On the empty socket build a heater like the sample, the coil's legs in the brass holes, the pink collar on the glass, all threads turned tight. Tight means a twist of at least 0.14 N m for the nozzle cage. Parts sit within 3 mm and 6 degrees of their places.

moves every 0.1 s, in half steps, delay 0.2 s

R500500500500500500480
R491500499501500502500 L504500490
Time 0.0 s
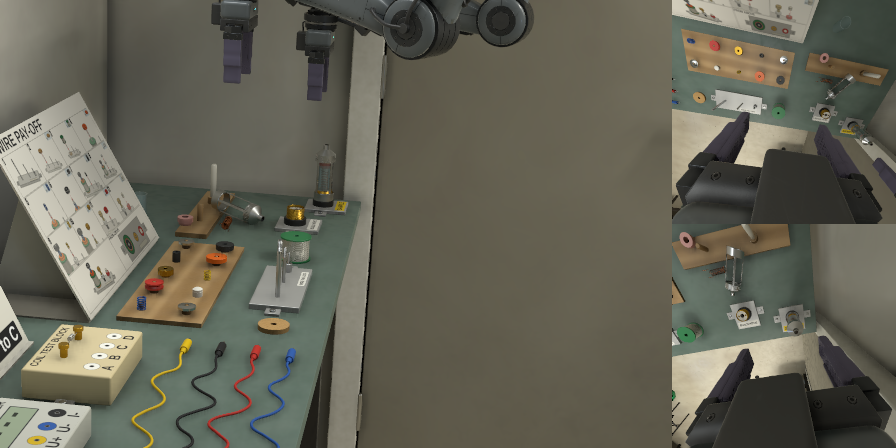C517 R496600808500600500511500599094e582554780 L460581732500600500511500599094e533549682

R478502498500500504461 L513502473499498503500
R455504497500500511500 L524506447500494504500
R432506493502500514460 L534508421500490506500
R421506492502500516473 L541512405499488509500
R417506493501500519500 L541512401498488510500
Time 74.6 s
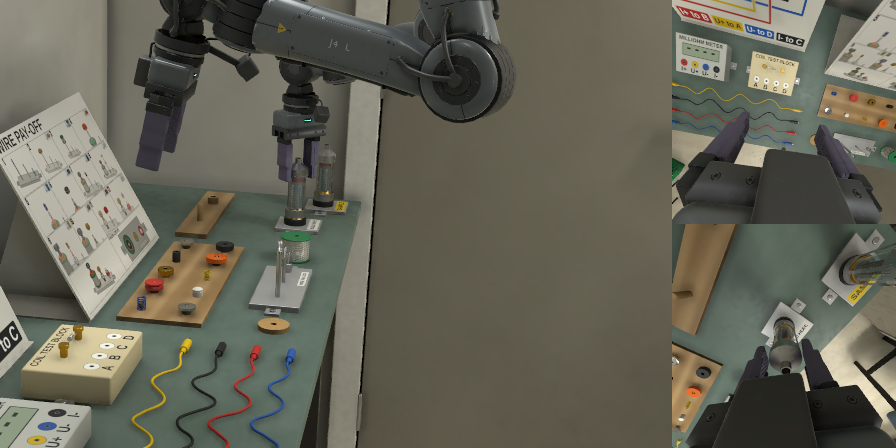C517 R488636777501600500556500583049e549553721 L442587604480598501508500600094e535550569

R500500500500396500500
R498498501500396500500
R498498501498394501500
R500500500498396501500
R500500500498396501500
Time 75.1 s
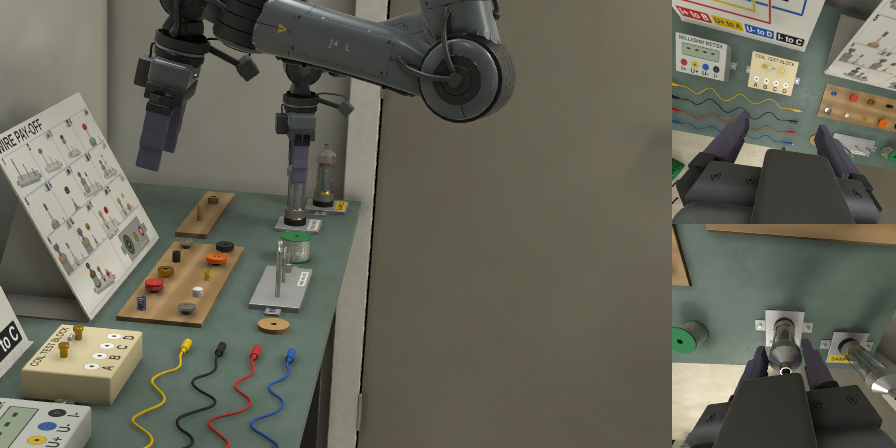C517 R488636777500600500467500594049e553548736 L442587604480598501508500600094e535550569

R500500500498394501500
R498500501498394501500
R500500500500396500500
R500500500500396500500e501474539
R500500500498394501500
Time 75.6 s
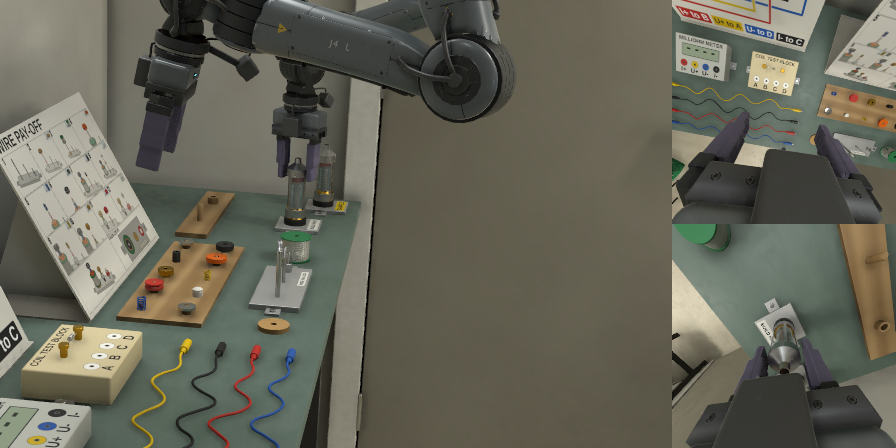C517 R488636777501600500401501510049e554539751 L442587604480598501508500600094e535550569

R500500500498394501500
R498498501499394503500
R500498500499394503500e495476526
R500500500500394500500
R499500498500394500500
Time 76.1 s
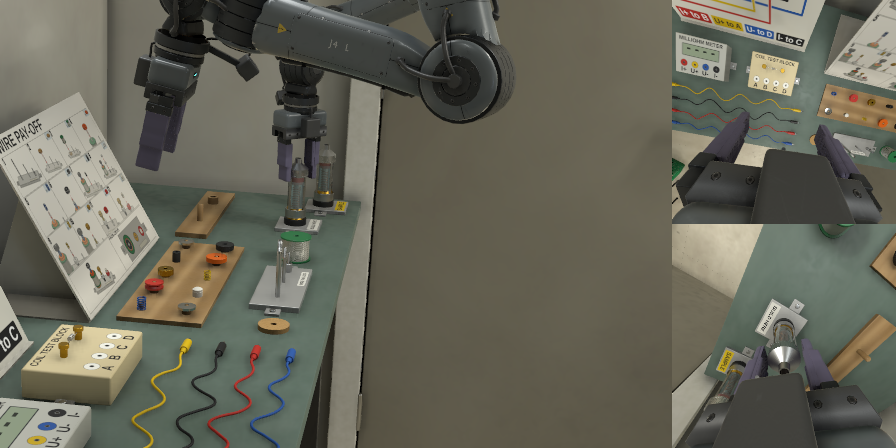C517 R488636777500600499432500426049e553532760 L442587604480598501508500600094e535550569

R498498501498402501500
R500500500498440501500
R500500500500480500500
hold
hold
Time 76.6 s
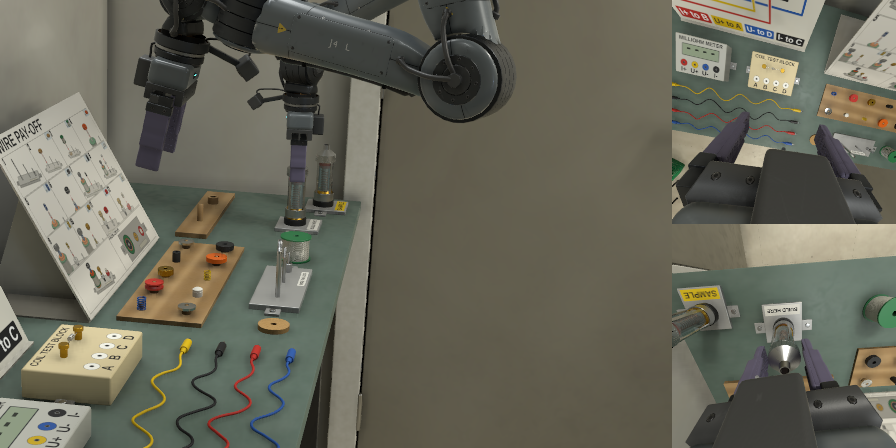C517 R488636777501600499504499400049e550527765 L442587604480598501508500600094e535550569

R500500500500502500482
hold
hold
hold
hold
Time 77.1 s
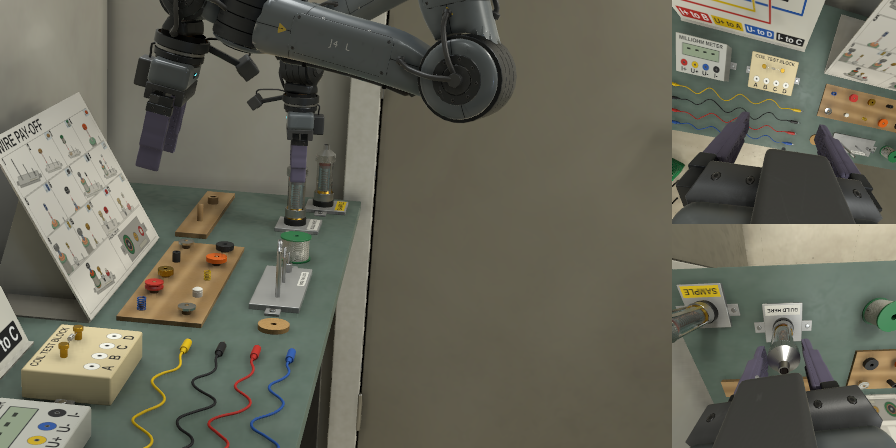C517 R488636777501600499504499400049e550527765 L442587604480598501508500600094e535550569

hold
R499500498500506500500
R499500498500544500500
R499500498500586500500e512522478
R499500498500604500500
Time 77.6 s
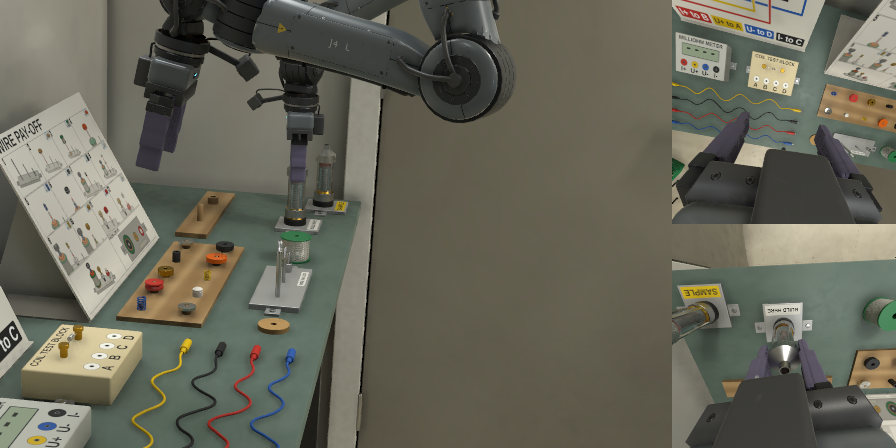C517 R488636777501600500497500400040e551528764 L442587604480598501508500600094e535550569

R499500498500606500500
R499500498500606500500
R499500498500608500500e510530466
R499500498500608500500
R499500498500606500500
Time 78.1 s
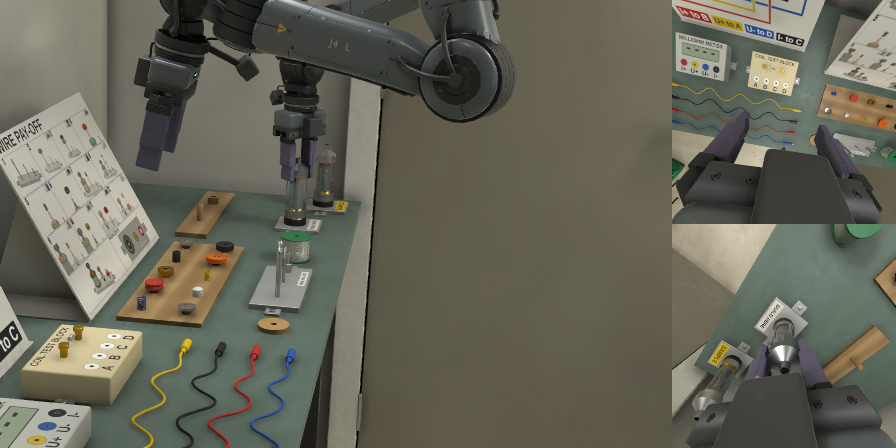C517 R488636777500600499410500457040e553535756 L442587604480598501508500600094e535550569

R499500498500606500500
R499500498500608500500e501532454
R499500498500608500500
R499500498500606500500
R499500498500606500500
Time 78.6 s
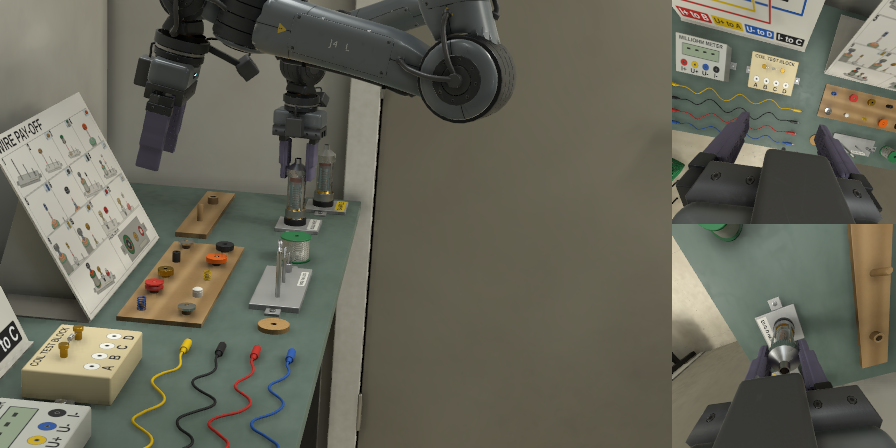C517 R488636777500600500412500547040e554543745 L442587604480598501508500600094e535550569

R499500498500608500500e490528439
R499500498500608500500
R499500498500606500500
R499500498498606501500
R499500498498608501500
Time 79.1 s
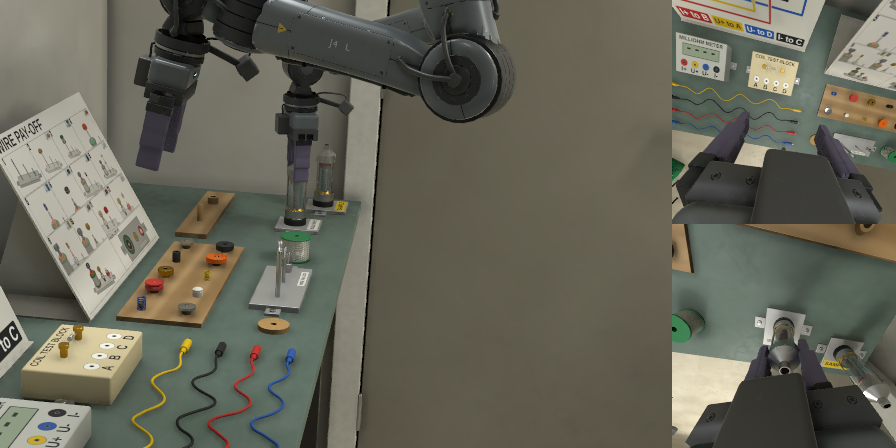C517 R488636777500600500495500600040e552550729 L442587604480598501508500600094e535550569

R499500498498608501500
R499500498498606501500
R499500498498606501500
R499500498498608501500
R499500498498608501500
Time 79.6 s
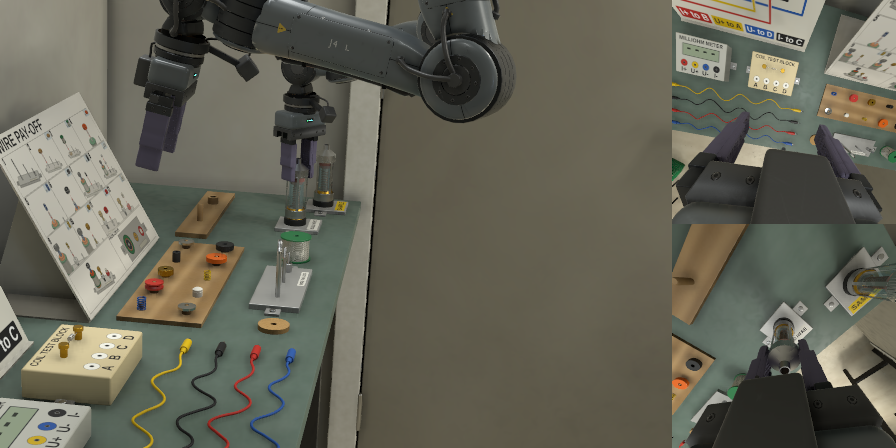C517 R488636777500600500583500556040e548553717 L442587604480598501507500600094e535550569

R499500498500606500500
R500498500500608500500
R500498500500608500500
R500498500500606500500
R500498500500606500500
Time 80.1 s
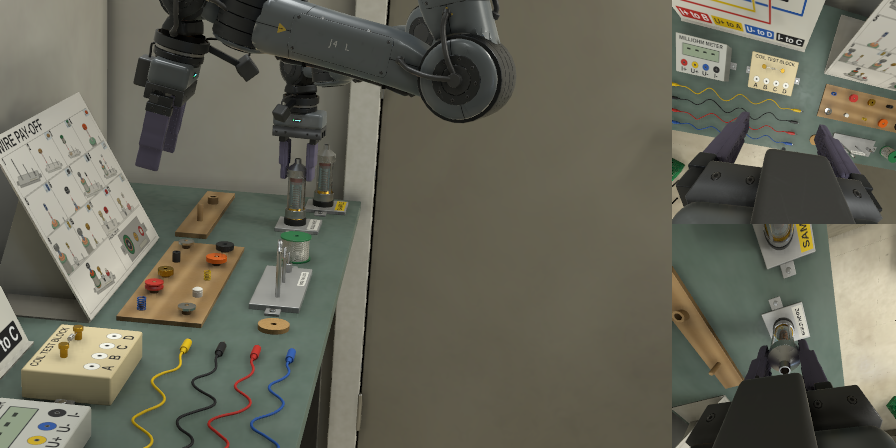C517 R488636777501600500590499457040e542554709 L442587604480598501507500600094e535550569

R500498500500608500500
R500498500500608500500e466494490
R500498500500606500500
R500498500500600500500
R499498498500560500500
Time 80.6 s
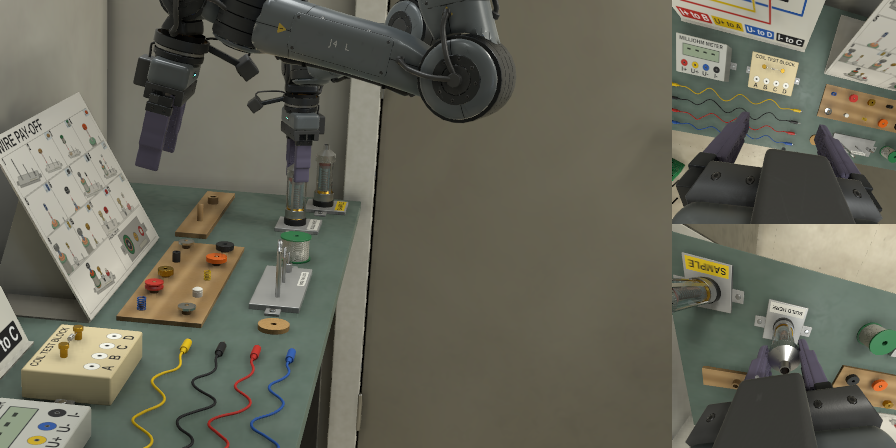C517 R488636777500600499510499400040e532553706 L442587604480598501508500600094e535549569

R501498497500520500500
hold
hold
R500500500500500500500
hold
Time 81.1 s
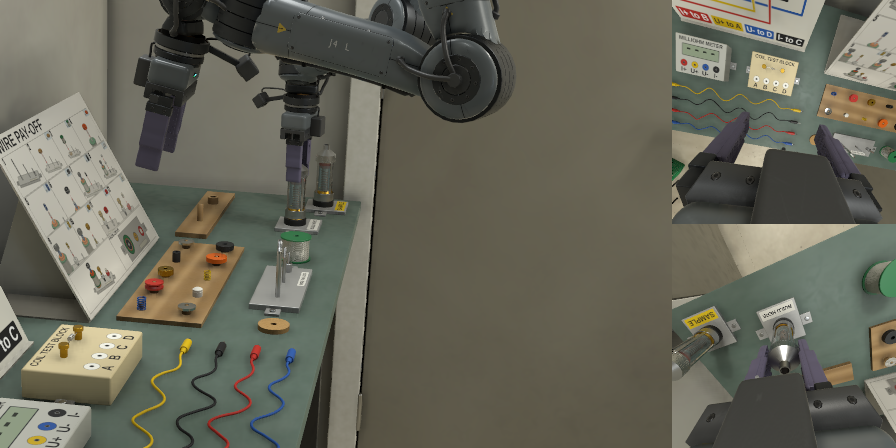C517 R488636777500600500472500404040e528552706 L442587604480598501508500600094e535550569

hold
hold
R502500499500498500510
R502500499500498500509
hold
hold
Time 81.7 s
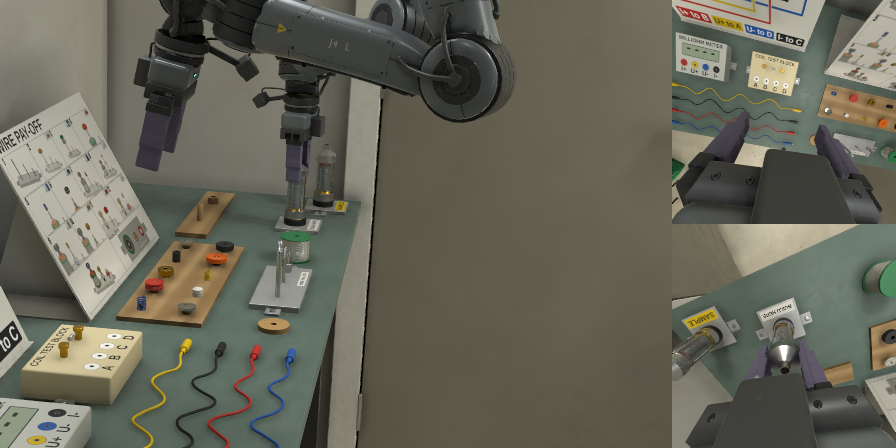C517 R488636777500600500472500404040e528552706 L442587604480598501508500600094e535549569

hold
hold
R497500499500482500500
R498498501500438500500
R500498500500406500500
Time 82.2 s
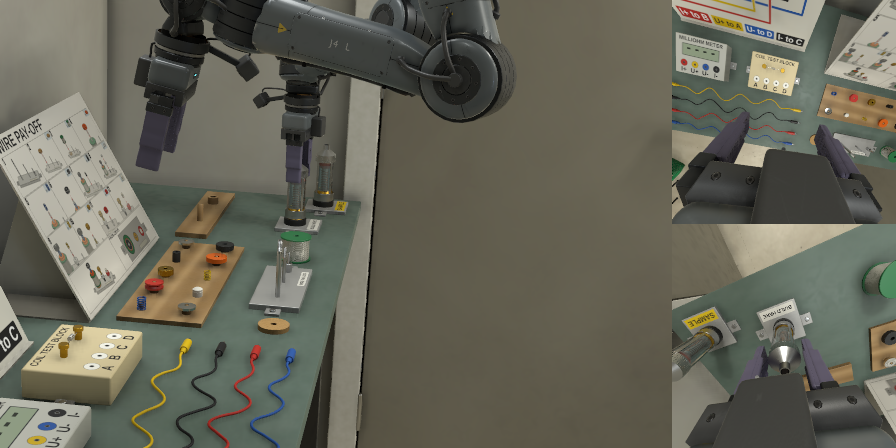C517 R488636777500600499477499403049e529552706 L442587604480598501508500600094e535549569

R501498502500396500500
R500500500498394501500
R500500500499394503500
R500500500499394503500
R500500500500394500500
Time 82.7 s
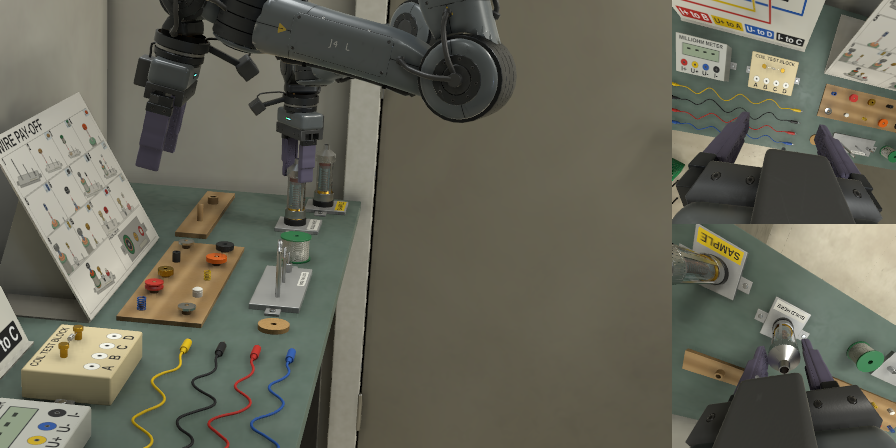C517 R488636777500600499576499435049e539554708 L442587604480598501508500600094e535550569

R501500502500394500500
R500500500499396503500
R500500500499396503500e521498526
R498498501498396501500
R500498500498394501500
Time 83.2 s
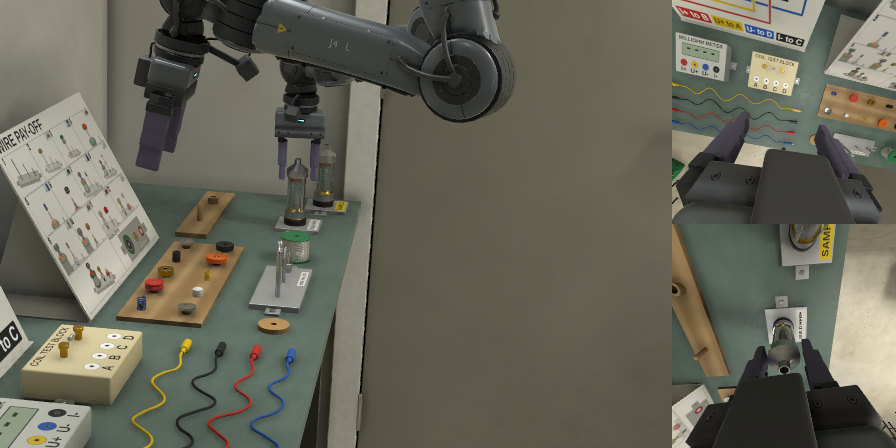C517 R488636777500600500598500521049e546554714 L442587604480598501508500600094e535549569

R499500498498394501500
R500502500500394500500
R499500503499396503500
R500500500498396501500
R500500500500394500500
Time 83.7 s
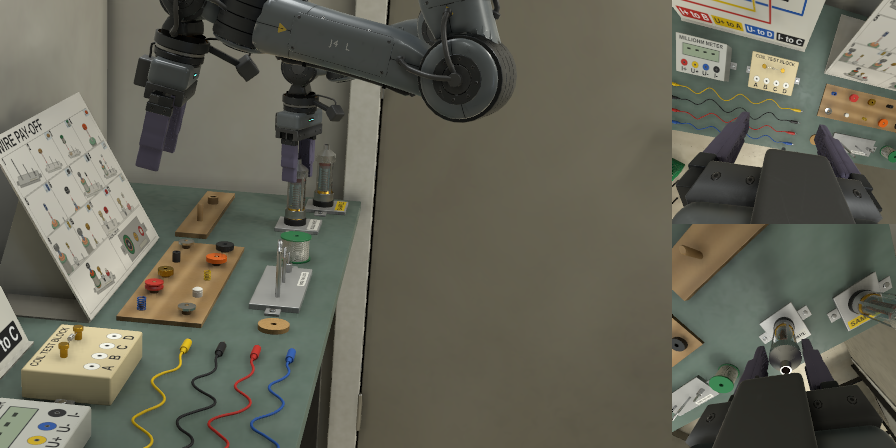C517 R488636777500600500532500595049e550552724 L442587604480598501508500600094e535549569

R500500500498394501500
R500500500498396501500
R498498501498396501500
R500500500498394501500
R500500500499394503500
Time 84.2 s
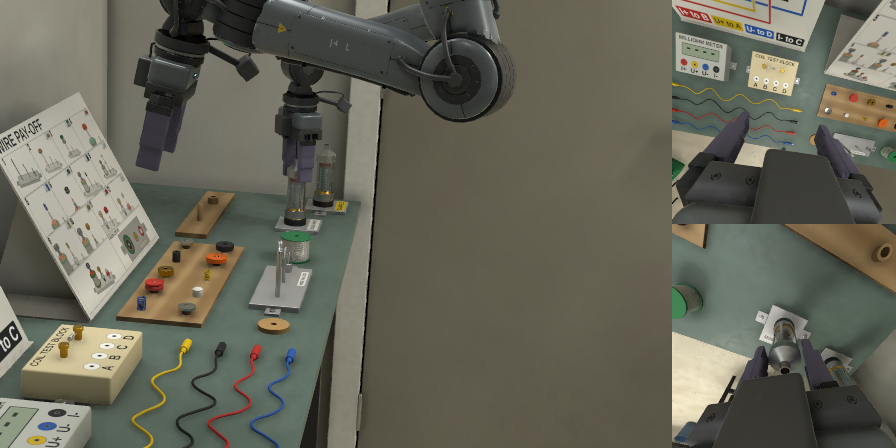C517 R488636777501600499427501569049e553545740 L442587604480598501508500600094e535549569

R500500500500396500500
R500500500500396500500
R498498501498394501500e497474536
R500498500498394501500
R499500498498394501500
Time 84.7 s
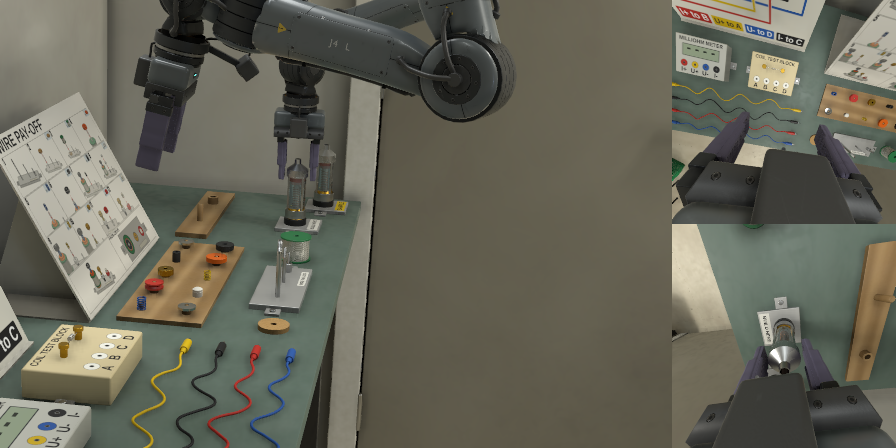C517 R488636777501600500401501483049e554537753 L442587604480598501508500600094e535549569

R498500501499394503500
R501500502501394502500
R502500499500394500500e492478523
R497500499498394501500
R497500499498412501500
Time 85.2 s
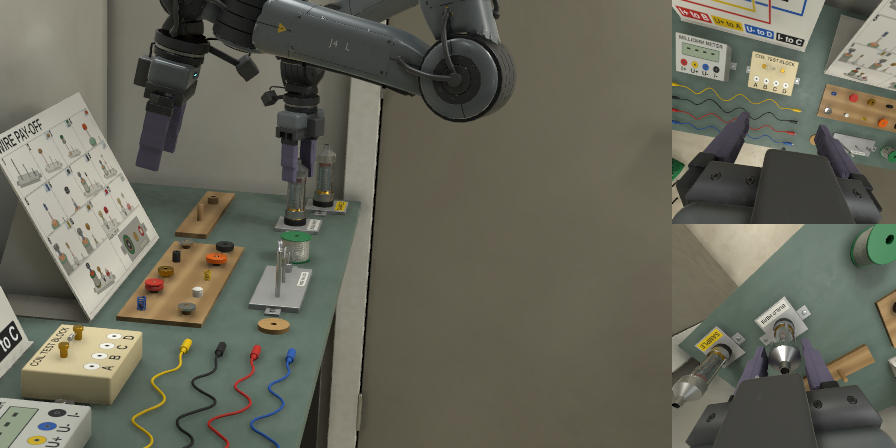C517 R488636777501600499473500404049e552530762 L442587604480598501508500600094e535549569

R501498502500454500500
hold
hold
hold
R500500500500500500482
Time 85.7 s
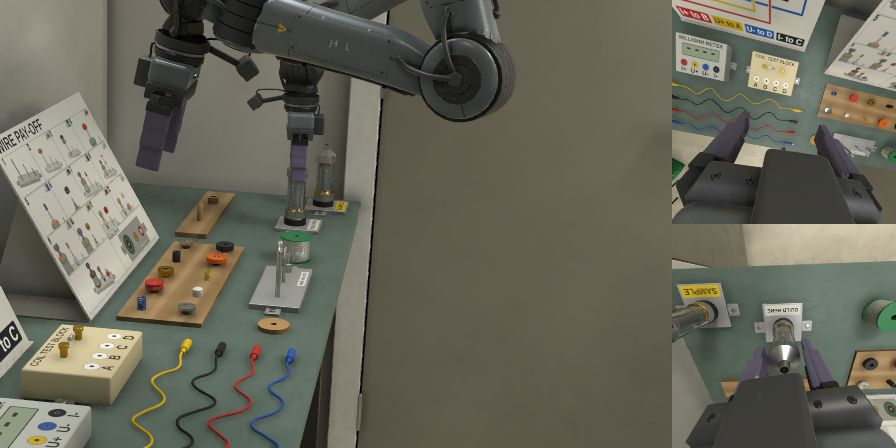C517 R488636777500600499504499400049e550527765 L442587604480598501508500600094e535549569

hold
hold
hold
hold
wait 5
R499500498500516500500
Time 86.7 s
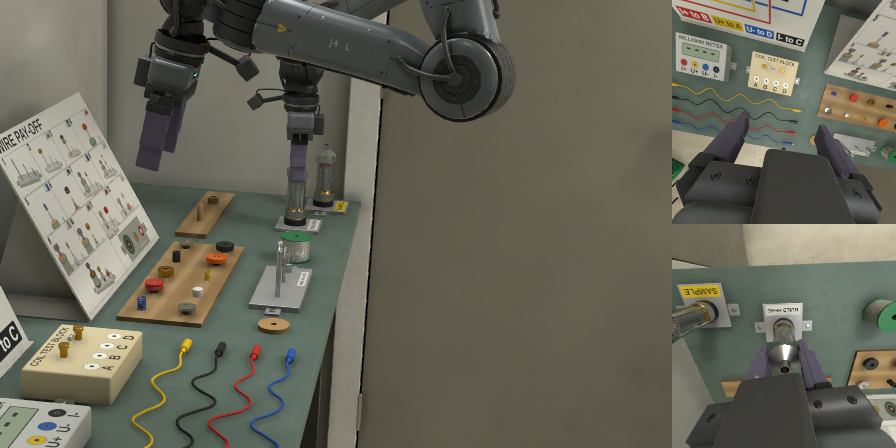C517 R488636777501600500504499400040e550527765 L442587604480598501508500600094e535549569

R499500498500556500500
R499500498500588500500e511524478
R499500498500600500500
R499500498500602500500
R499500498500602500500
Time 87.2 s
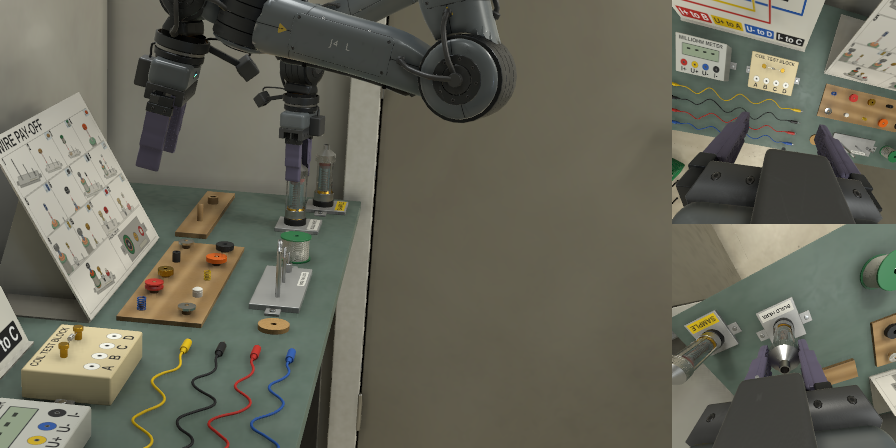C517 R488636777500600499448500414040e552531761 L442587604480598501508500600094e535550569

R499500498500602500500e508528466
R499500498499602498500
R499500498499600498500
R499500498499600498500
R499500498499602498500e501530456
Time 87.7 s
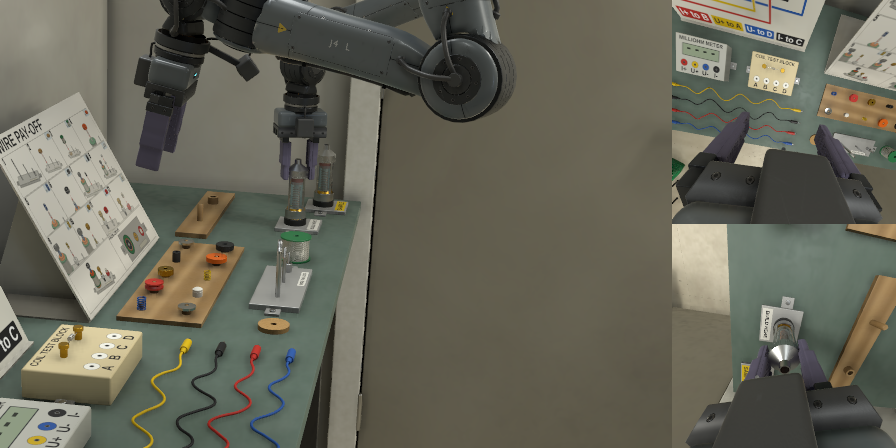C517 R488636777500600499400500495040e554538752 L442587604480598501508500600094e535549569

R499500498499602498500
R499500498499602498500
R499500498499602498500
R499500498499602498500
R499500498499600498500e489526442
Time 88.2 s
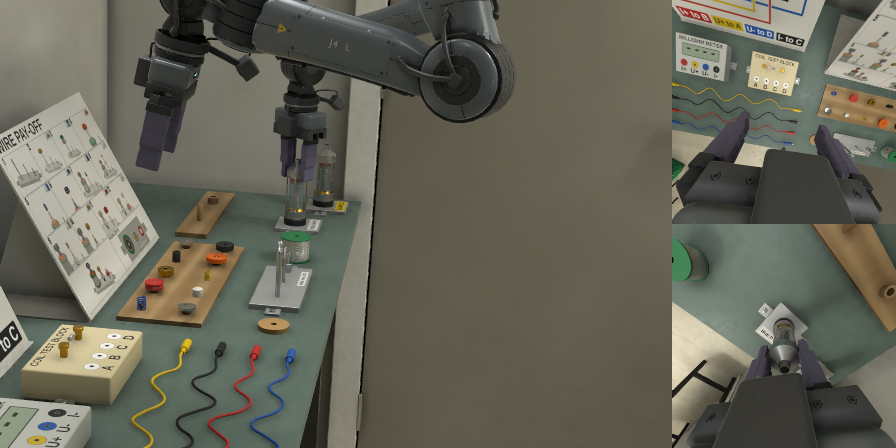C517 R488636777500600500441500581040e554546740 L442587604480598501508500600094e535550569

R499500498500600500500
R499500498498602501500
R499500498498602501500
R499500498500602500500
R499500498498602501500
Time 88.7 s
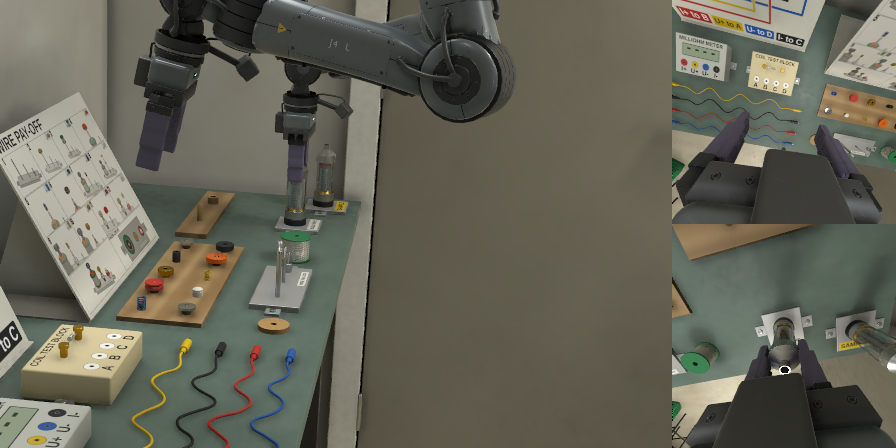C517 R488636777500600500534500594040e551551725 L442587604480598501508500600094e535550569

R499500498498602501500
R499500498498600501500
R499500498498602501500
R499498498498602501500
R499498498498602501500
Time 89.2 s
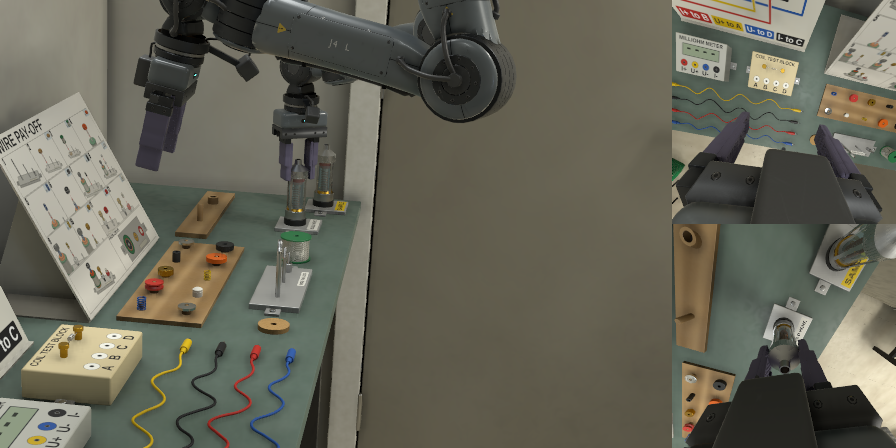C517 R488636777500600500597500524040e547554715 L442587604480598501508500600094e535550569

R499498498500602500500
R499498498500602500500
R499498498498600501500
R499498498498600501500
R499498498500598500500
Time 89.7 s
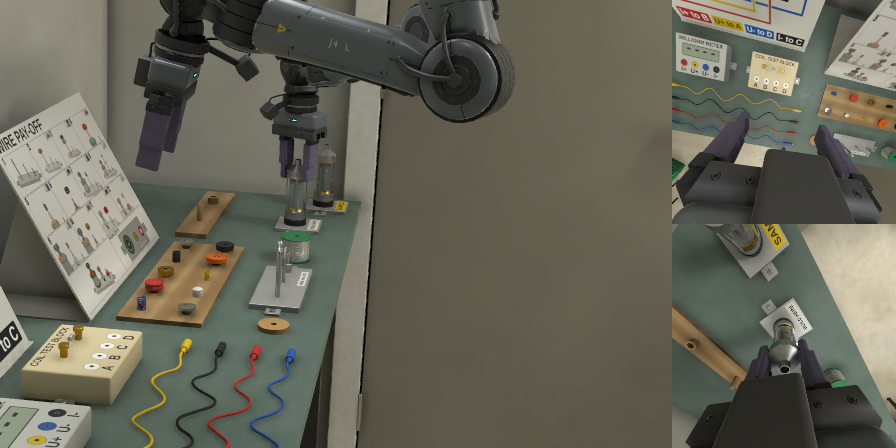C517 R488636777500600500574499433040e540554709 L442587604480598501508500600094e535550569

R499498498500590500500
R499498498500578500500e476496495
R499498498500564500500
R499498498500552500500
R499498498500544500500
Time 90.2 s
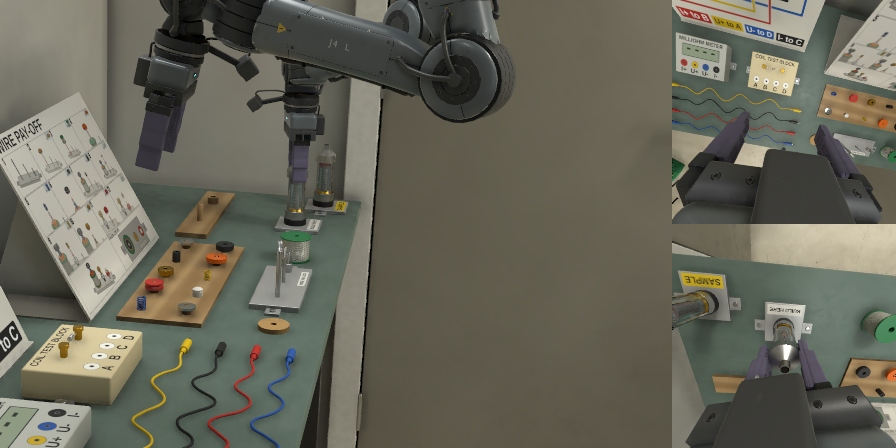C517 R488636777500600500505500400040e533553707 L442587604480598501508500600094e535550569

R499498498497532499500
R499498498499516498500
R499500498500506500500
hold
hold
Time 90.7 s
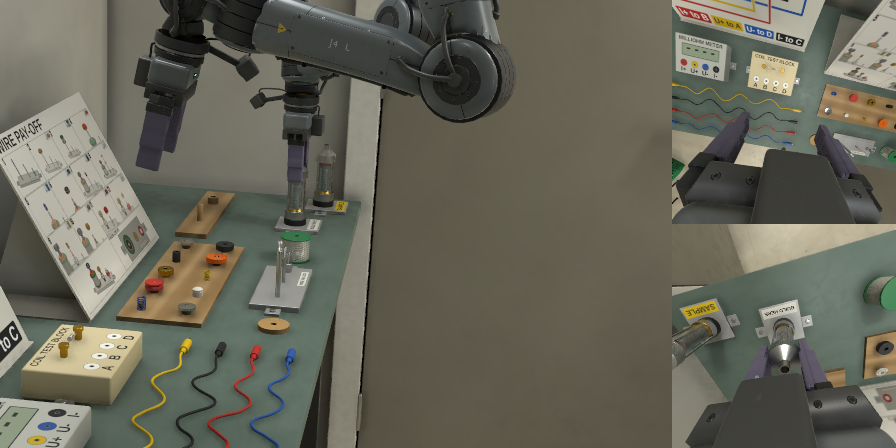C517 R488636777500600500482500402041e530552706 L442587604480598501508500600094e535550569

R499500498500500500520
hold
hold
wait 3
R501498502
hold
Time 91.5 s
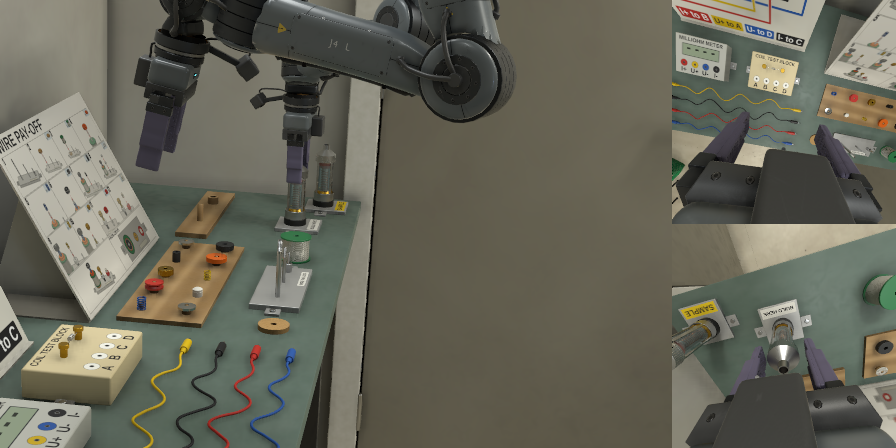C517 R488636777500600500482500402060e530552706 L442587604480598501508500600094e535550569

R500496500
R500488500
R501474502
R501456502
R501440502
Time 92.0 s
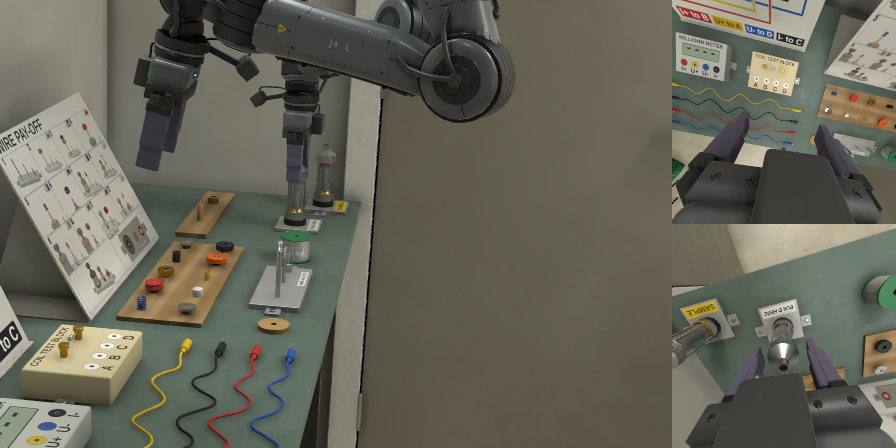C517 R488634777500600500482500402060e531552706 L442587604480598501508500600094e535550569

R500428500
R500428500
R500446500
R499466498
R499486498
